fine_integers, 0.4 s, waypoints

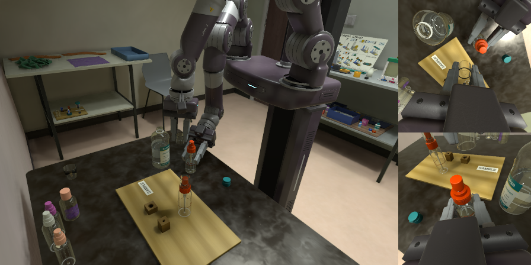R 388 98 55, 68 59 -43, 66 -75 1, 36. L 434 113 159, 3 0 -100, -85 52 -2, 25. Base. Camera 673 730 537, -39 -79 -48, -91 42 4
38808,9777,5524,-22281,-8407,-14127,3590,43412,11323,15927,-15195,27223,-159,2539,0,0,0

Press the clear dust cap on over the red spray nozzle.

38838,9773,5442,-22316,-8422,-14096,2848,38911,9793,15375,-14301,27914,-163,1760,-5,18,1
